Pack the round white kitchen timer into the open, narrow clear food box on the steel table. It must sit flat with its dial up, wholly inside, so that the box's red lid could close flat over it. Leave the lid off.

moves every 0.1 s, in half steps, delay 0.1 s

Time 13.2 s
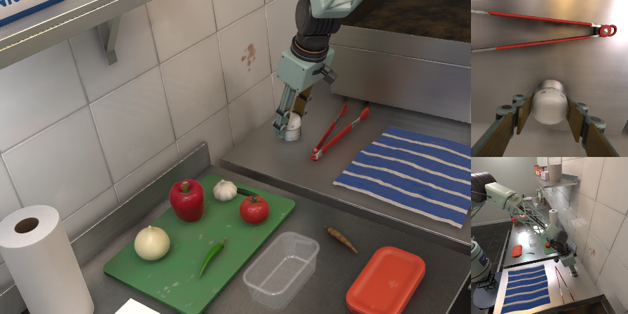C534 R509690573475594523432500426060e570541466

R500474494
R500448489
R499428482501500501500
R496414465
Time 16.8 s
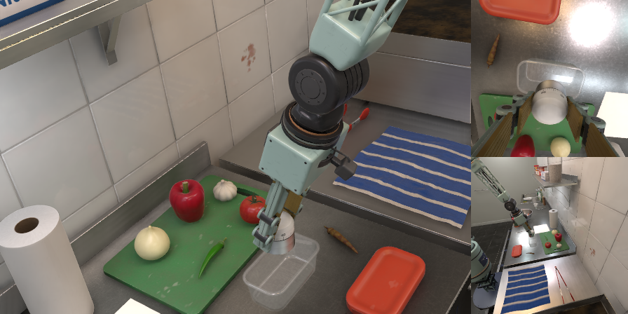C534 R493665438471594519440498420060e568484386

R503540500
R501548499500502497500
R500550500
R501552501
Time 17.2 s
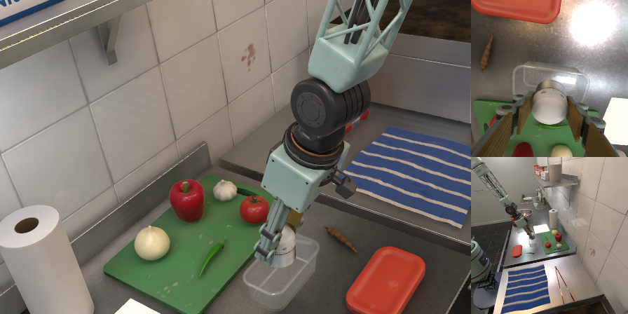C534 R493675437472594520439498421060e559490391

R500550500501500499500
R501546499503500497500
R503540500
R503530500
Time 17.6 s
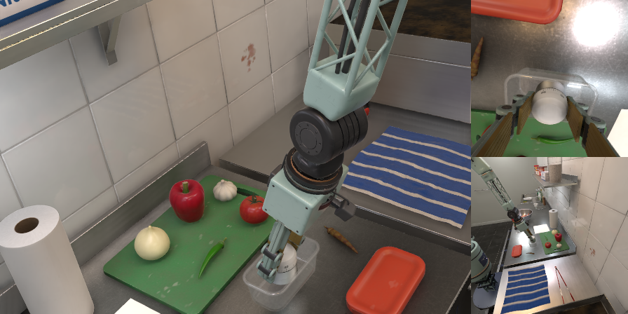C534 R493686438473594522439500421060e551496396

R503520500
R501514499
R500512500
hold
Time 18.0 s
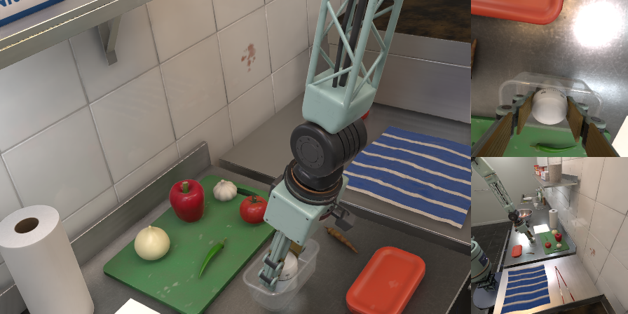C534 R493689438473594521439500421060e548498397

hold
R500510500500502500517
hold
hold
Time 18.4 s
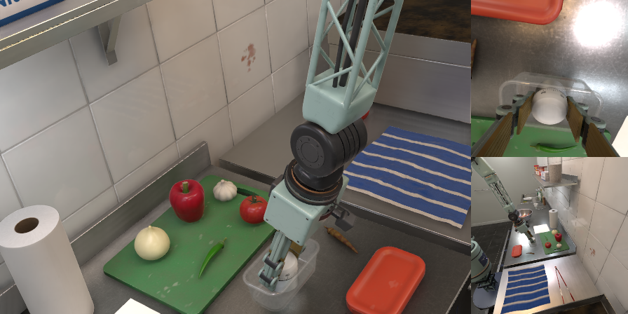C534 R494689438473594522438500421061e548498397

hold
hold
hold
R500498500
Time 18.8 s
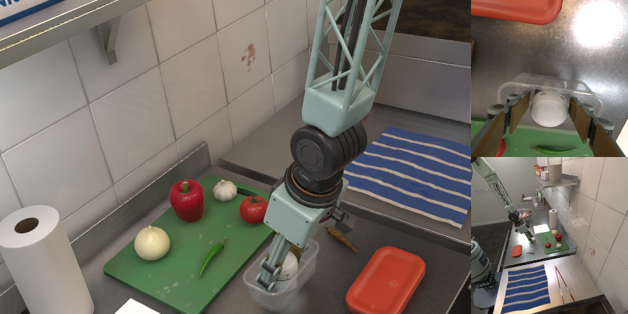C534 R493690438473594522438500421077e548499398

R500490500
R500478500
R500462500500498500500
R500448500499498501500
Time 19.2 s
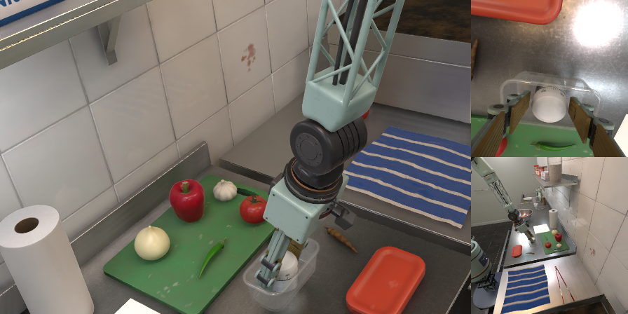C534 R493685438473594522439500421078e551496395

R503436500
R503428497499500504540
R508434491500500503540
R514446489499500501540
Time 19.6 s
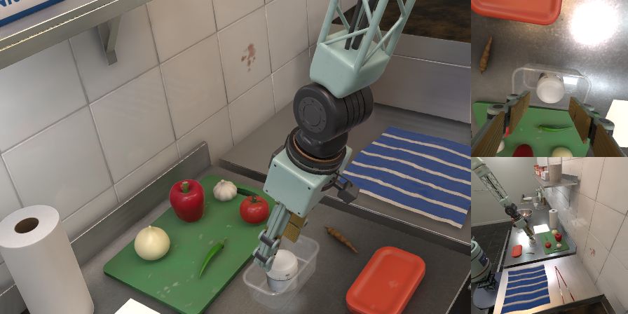C534 R494672437471593521439498421083e560489390

R516454487500500500535
R521452482
R527448479500500500500
R524460482499500499500
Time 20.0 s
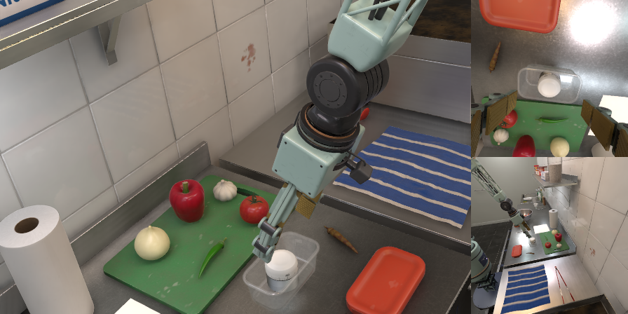C534 R498661434470593521439498421125e572482382

R516476487497500497500
R506492494
R503496500
hold
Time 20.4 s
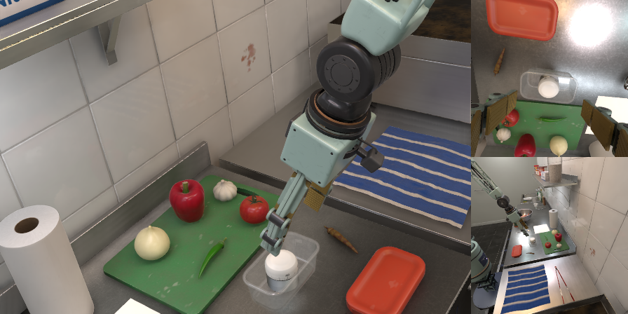C534 R502656431471593520439498421125e579478377

hold
hold
hold
hold
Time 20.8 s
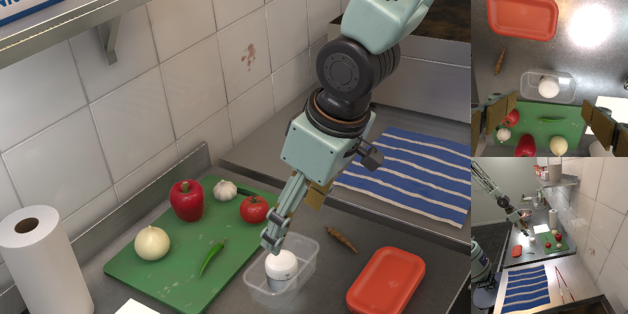C534 R502656431471594520439498421125e579478377

hold
hold
hold
hold
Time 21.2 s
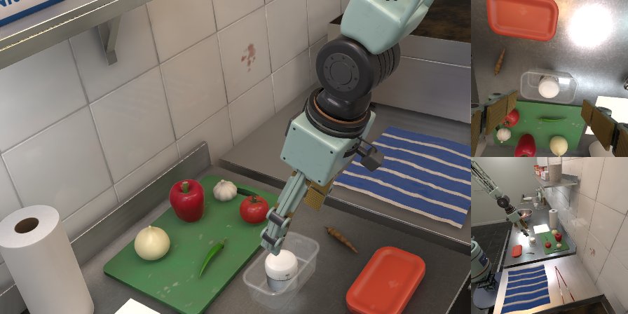C534 R502656431471594520439498421125e579478377

done
